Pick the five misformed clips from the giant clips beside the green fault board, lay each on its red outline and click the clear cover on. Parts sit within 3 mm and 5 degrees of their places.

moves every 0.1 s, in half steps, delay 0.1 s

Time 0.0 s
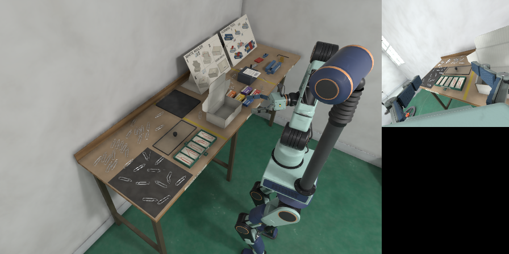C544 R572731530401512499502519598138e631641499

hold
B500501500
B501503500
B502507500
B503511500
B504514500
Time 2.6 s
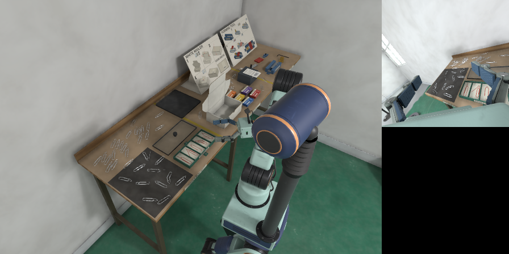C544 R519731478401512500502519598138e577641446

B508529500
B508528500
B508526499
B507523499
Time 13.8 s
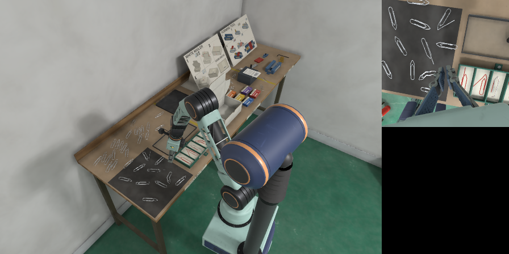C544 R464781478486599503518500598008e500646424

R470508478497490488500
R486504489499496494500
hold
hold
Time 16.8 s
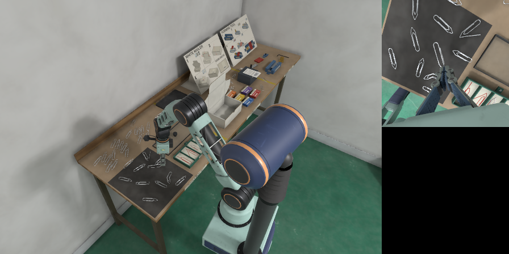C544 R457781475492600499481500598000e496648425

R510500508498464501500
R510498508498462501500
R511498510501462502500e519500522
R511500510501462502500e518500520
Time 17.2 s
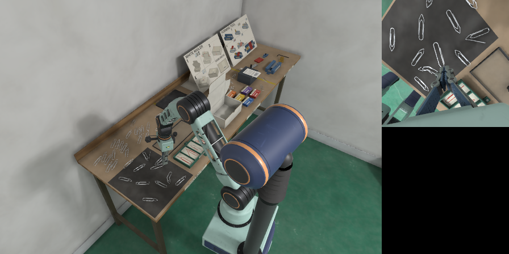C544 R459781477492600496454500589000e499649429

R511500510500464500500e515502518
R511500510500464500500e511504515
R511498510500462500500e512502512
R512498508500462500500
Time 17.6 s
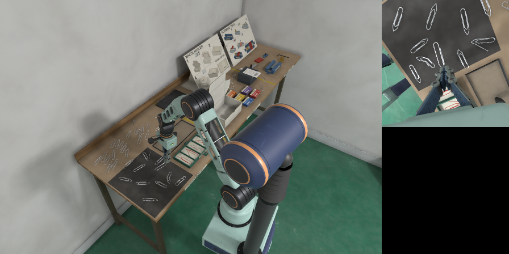C544 R462781479494600494431500572000e502649433

R513498509500464500500
R511500510500462500500
R511500510500462500500
R511500510500464500500
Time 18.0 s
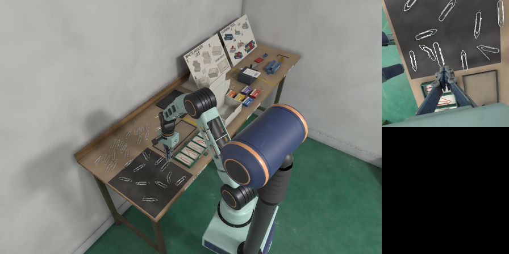C544 R464781481496600492413500549000e504650435

R511500510500464500500
R510500508500464500500
R511500510501462502500
R511500510501462502500
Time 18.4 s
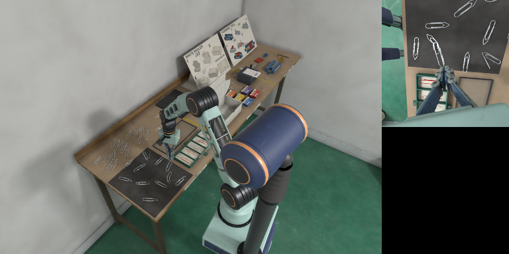C544 R467781483498600492402500522000e506651438

R511500510500464500500
R511500510500464500500
R511500510500462500500
R511500510500464500500
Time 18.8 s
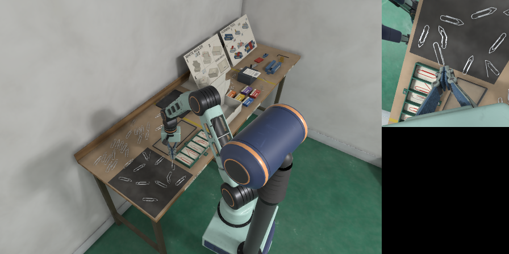C544 R470781486501600491400500493000e508652440

R511500510500464500500
R512502508500462500500
R512502508500464500500
R511500510500464500500
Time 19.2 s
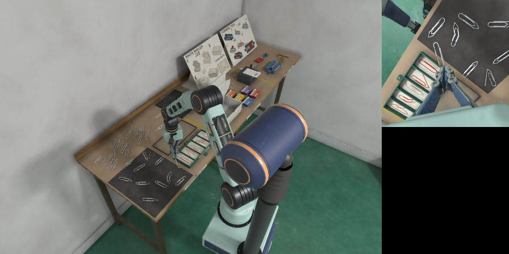C544 R472781488503600492406500466000e510652442

R511500510500462500500
R511500510500462500500
R511502510501462502500
R511502510501464502500
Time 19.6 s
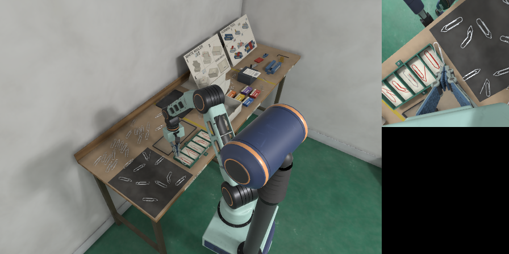C544 R475781490505600493420500439000e512653444

R511504510500466500500
R510506508500466500500
R508506507500474500500
R504504505500482500500
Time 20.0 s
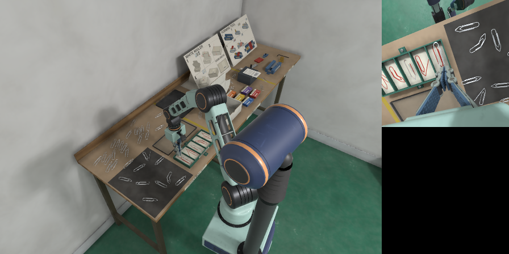C544 R477782492507600494437500422000e514654446

R501502502
hold
hold
R501518502502500499500
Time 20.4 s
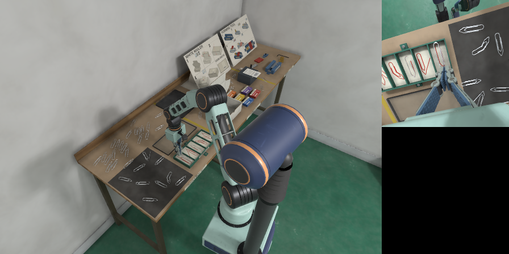C544 R477782492507600494440500420000e514654446

R501536506504500498500
R500536504
R498524501e499512513
R500512500
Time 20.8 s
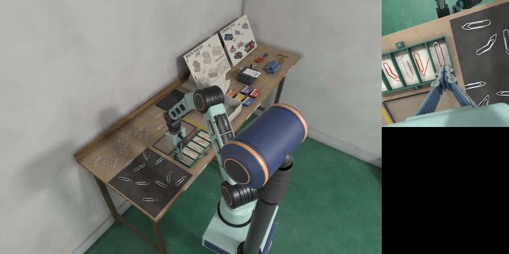C544 R477789493508600496440501420000e512657449

hold
hold
R500500500500500500510
R500500500500500500503
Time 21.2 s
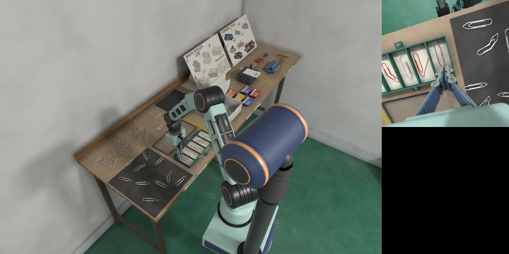C544 R477790493508600496440501420005e512658449

hold
hold
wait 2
R500478500
R500458500500498500500
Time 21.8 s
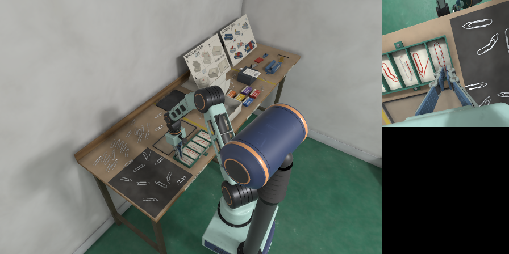C544 R477789493508600496440501420008e513657449

R496450500499486498500
R491458500496474495500
R488476499495468494500
R488492499497466493500
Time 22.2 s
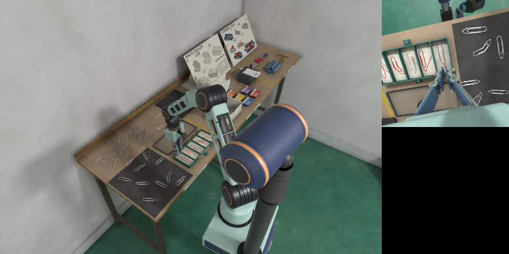C544 R476779493510599495451501413008e514654446

R488500499497464493500
R486500498497464493500
R487500499499464494500
R488500499499462494500
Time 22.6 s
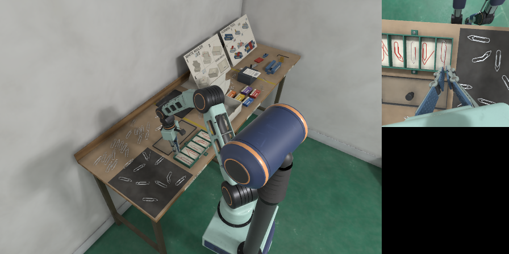C544 R473779492517598497477501403008e510656447

R488500499499464494500
R487500499499464494500
R487500499501464493500
R488500499501464493500
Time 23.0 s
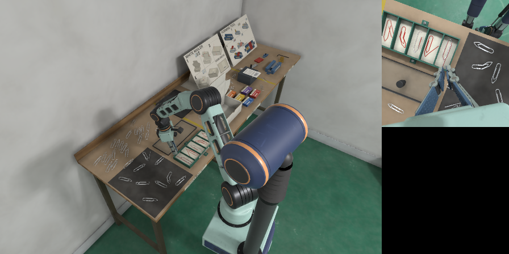C544 R470779492522597502505501400008e508657447

R488500497501464493500
R487500499503464492500
R487500499503464492500
R487500499503464492500
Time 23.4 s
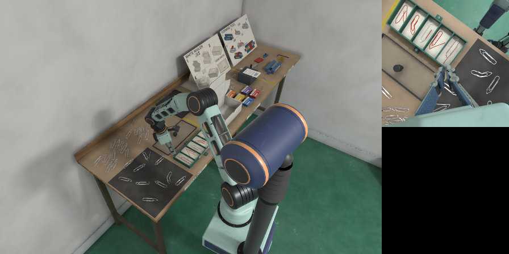C544 R467779492527596510533501406008e504657445

R489500500504466494500
R488500499504464494500
R486500498504464494500
R487500499505466496500
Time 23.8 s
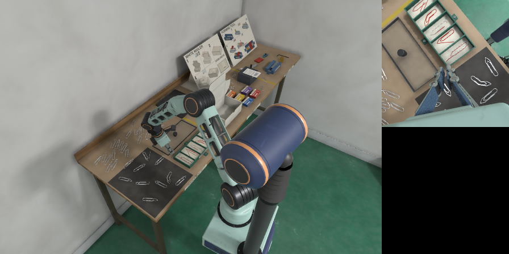C544 R465779492528594520557500418008e502657443

R487502499505464496500
R487500499505464496500e501494493
R487500499506464495500e501494493
R489500500506464495500
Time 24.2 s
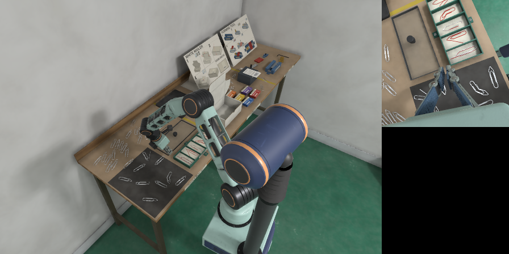C544 R462779492524592530577500437008e502655441

R486502498507464497500
R487502499507464497500
R487500499507464497500
R487502499505466498500
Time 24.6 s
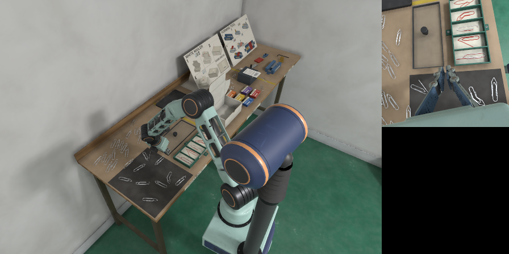C544 R459779492517589541592500461008e501653438

R487504499506466499500
R487504499506468499500
R490502498506476499500
R494502501504482498500
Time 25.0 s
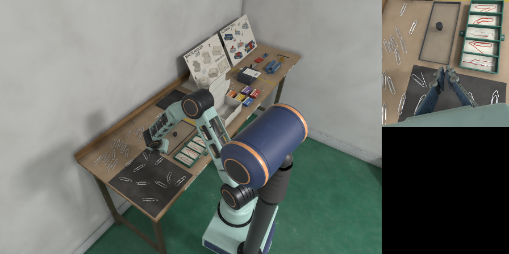C544 R456780492507587548599500485008e501651435

R498502501
R500502500500498500500
hold
hold
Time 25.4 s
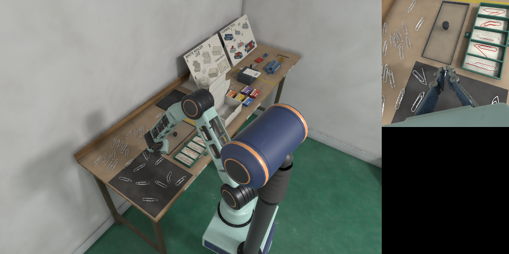C544 R455780492505587550600500490008e501651435

R481504511500500500504
R458510523
R435520536
R420526543
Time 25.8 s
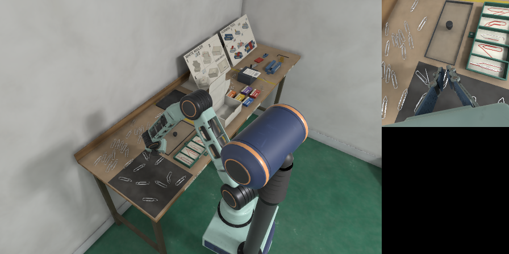C544 R449782495505587550600500490012e497657439

R426530540
R442532531501500502500
R466528517
R488522508
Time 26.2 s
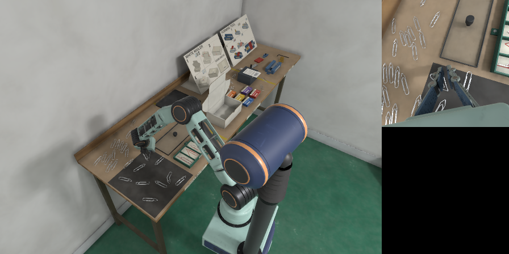C544 R435789503506587549600499490012e489668444

R499512503
Re504502505
hold
hold
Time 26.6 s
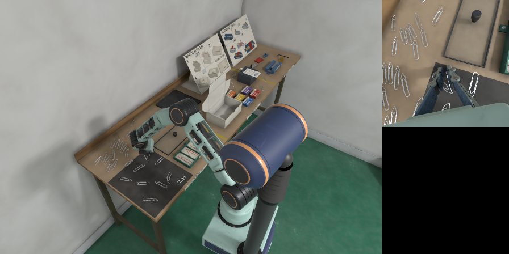C544 R434791503505587550600500490012e489669445

R499500498500500500488
hold
R500500500
hold
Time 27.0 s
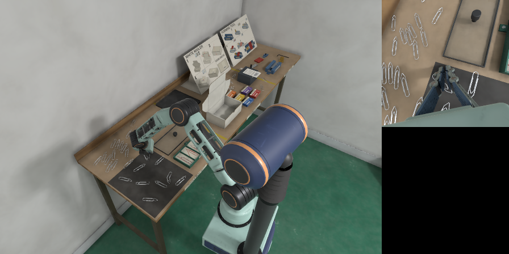C544 R434791503505587550600500490001e489669445

hold
hold
hold
hold
R499478498
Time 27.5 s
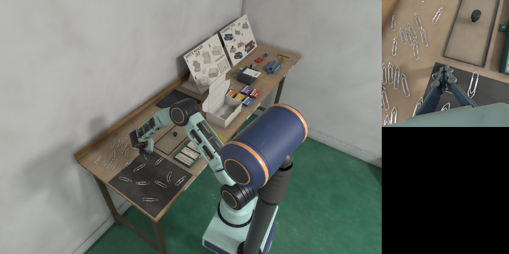C544 R434791503505587550600500490000e489669445

R498458495500502500500
R495448478500514500500
R490454458501524497500
R483472444500532496500
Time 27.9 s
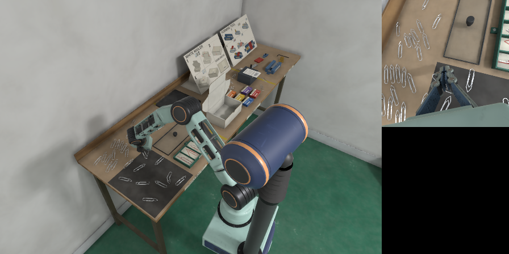C544 R433781499510586549598500481000e490664441

R484488439500536496500
R485498437500538496500
R484498435500538496500
R485498437500536496500
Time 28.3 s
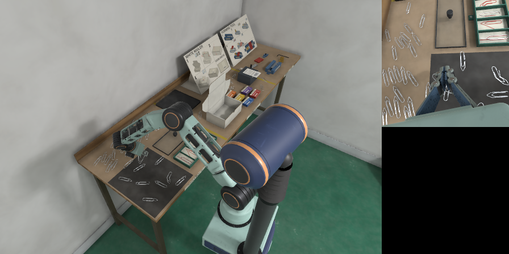C544 R429779485525586545589498454000e481668435

R485496437500536496500
R485496437500538496500
R483496438498538496500e468534488
R483498438498538496500
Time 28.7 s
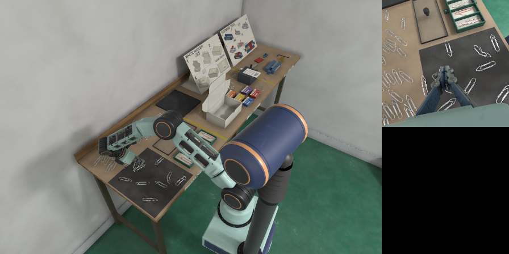C544 R425778471539585536572496431000e473675431

R484498435498538496500
R484496435498536496500
R484496435498536496500
R483496438499536498500
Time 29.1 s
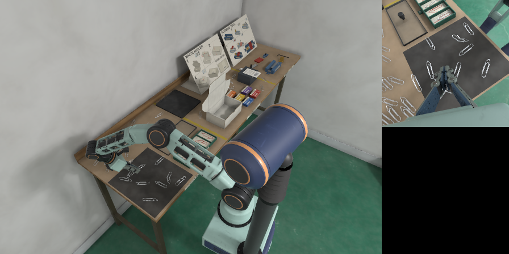C544 R421777456549584523550494414000e466682427

R483496438498538496500
R483496438498538496500
R485498437497536497500
R484498435497536497500
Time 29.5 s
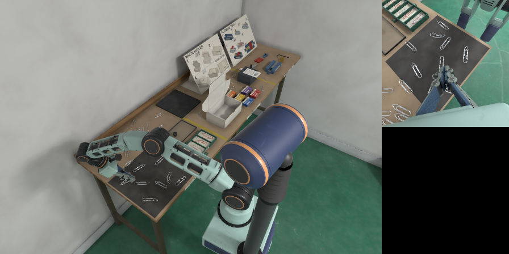C544 R418776442555583507524492403000e461689423

R482498436497538497500
R482498436497538499500
R483498438497536499500
R481498434497538497500
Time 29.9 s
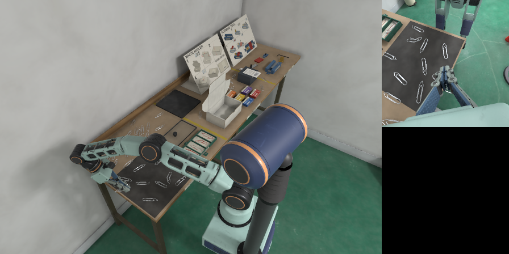C544 R414776428555583490496491401000e458694421

R481500434497538497500
R483500438497536499500
R482498436497538499500
R482498436496538500500
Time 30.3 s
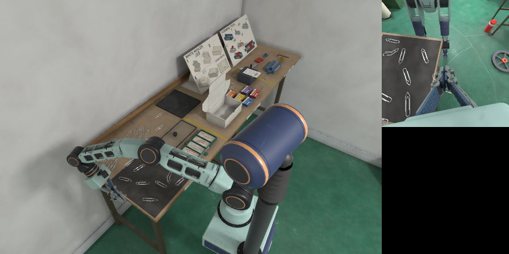C544 R409776413551582473467489406000e458696419

R482500436496536500500e510486513
R480498437496538500500e512482512
R480498437496538500500e512474508
R480498437496538502500
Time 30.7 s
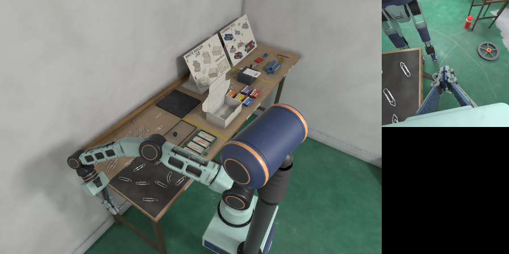C544 R405776399541581458442487419000e459692421

R481498438496536502500
R480498437496536502500
R480500437498538501500
R482502436498538501500
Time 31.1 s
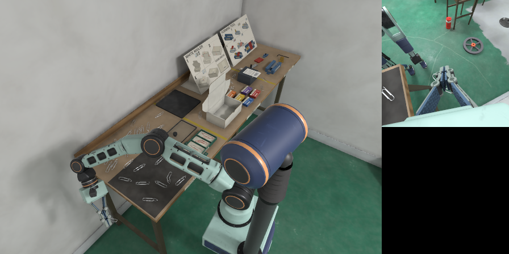C544 R401776384527580447422486439000e462684421

R481504438496536502500
R482508440496536502500
R483510444496534502500
R487510457498526501500
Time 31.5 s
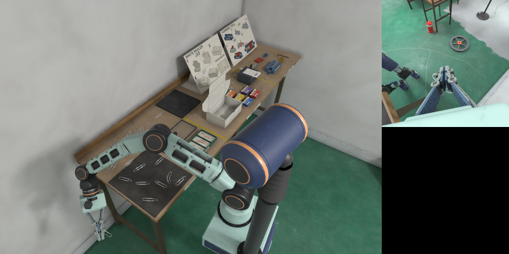C544 R397778371511579439409484463000e465678420

R489508472499516503500
R495504485499508503500
hold
R500498500500500500500
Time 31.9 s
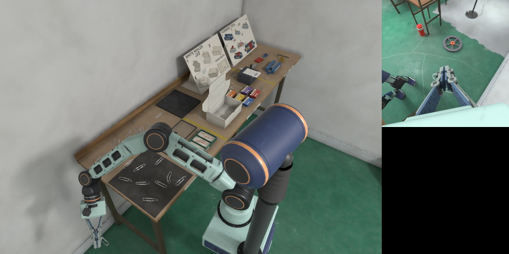C544 R396779367505579438406482470000e466677420

R500500500
hold
B500499500
B500497500
B499495500
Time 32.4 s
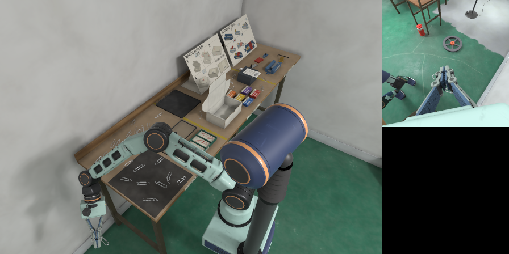C544 R396779367505579439406483470000e466677420

B499493500
B499490500
B498488500
B498486500
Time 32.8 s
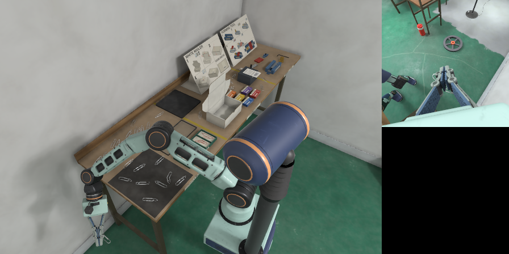C544 R398779370505579439406483470000e468677423

B498485500
B498483499
B497481499
B497479500
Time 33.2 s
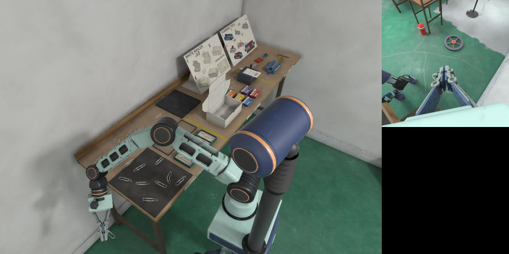C544 R402779376505579439406483470000e473677429

B497477500
B497475500
B497474500
B496472500
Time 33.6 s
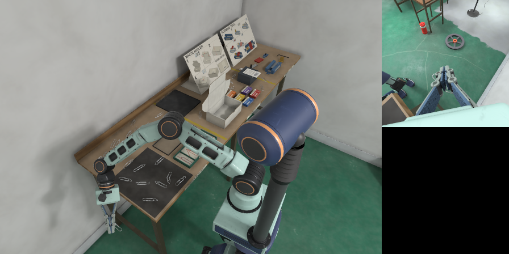C544 R409779385505579439406483470000e479677438

B496471499
B496469499
B496468500
B495467500
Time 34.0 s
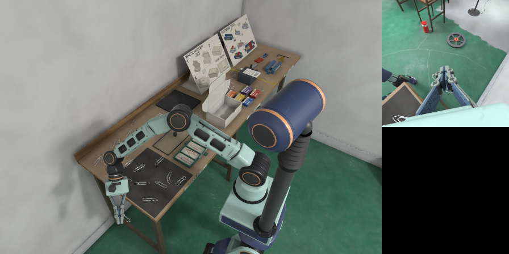C544 R416779396505579439406483470000e488677449

B495466499
B495464499
B496464500
B495463500
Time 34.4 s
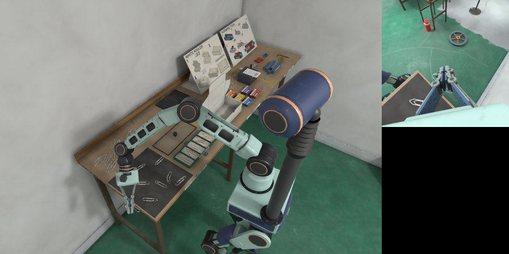C544 R426779408505579438406483471000e497677462

B495462500
B495461499
B495461499
B494460499
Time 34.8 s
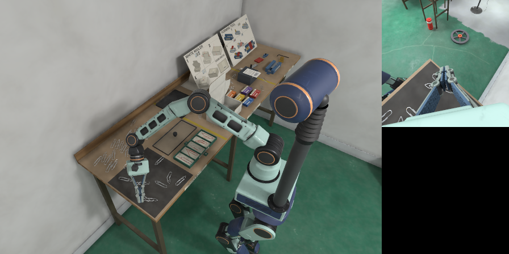C544 R436779422505579438406483471000e508677476

B494460500
B495461500
B495460500
B495461499
